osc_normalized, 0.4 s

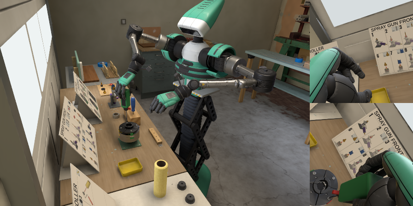R 508 -38 300, 2 -4 -100, 98 21 1, 36, tips 8 20 124, 22 68 125, 4 74 125, -14 75 121, -28 67 109. L 504 225 321, 26 -38 -89, -95 5 -31, 13, tips 15 -27 124, 15 -67 126, 7 -43 74, -10 -41 66, -22 -39 60. Base. Camera 1074 958 832, -55 -71 -45, -80 60 3

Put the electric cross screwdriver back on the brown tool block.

[-0.001, 0.005, 0.085, -0.003, -0.007, 0.196, 0.55, 0.000, 0.000, 0.000, 0.000, 0.000, 0.000, 0.000, 0.000, 0.000, 0.000, 0.000, 0.000, 0.000, 0.000, 0.000, 0.000, 0.000, 0.000, 0.000, 0.000, 0.000, 0.73, 0.000, 0.000, 0.000, 0.000, 0.000, 0.000, 0.000, 0.000, 0.000, 0.000, 0.000, 0.000, 0.000, 0.000, 0.000, 0.000, 0.000, 0.000]
